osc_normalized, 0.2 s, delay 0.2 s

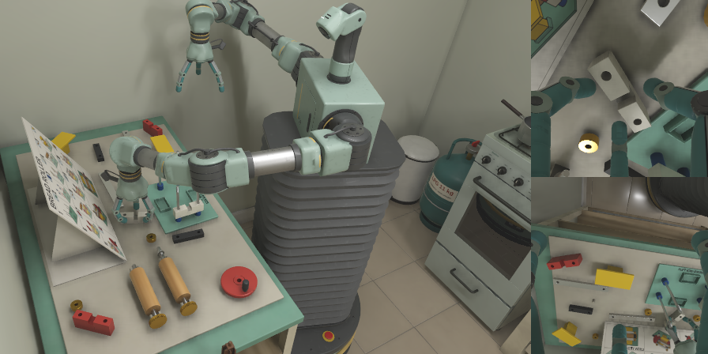R 399 -299 1099, 0 0 -100, 0 100 0, 142, tips 0 -82 147, 71 41 147, -71 41 147. L 612 85 861, 0 0 -100, -3 -100 0, 54, tips 0 35 146, 30 -18 147, -30 -18 147. Base. Camera 480 1108 1847, -19 -75 -63, -98 17 9

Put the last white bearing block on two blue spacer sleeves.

[0.000, 0.000, 0.000, 0.000, 0.000, 0.000, -1.00, 0.000, 0.000, 0.000, 0.000, 0.000, 0.000, 0.000, 0.000, 0.000, -0.002, 0.001, -0.004, 0.000, 0.000, 0.000, 0.24, 0.000, 0.000, 0.000, 0.000, 0.000, 0.000, 0.000, 0.000, 0.000, 0.000, 0.000, 0.000]
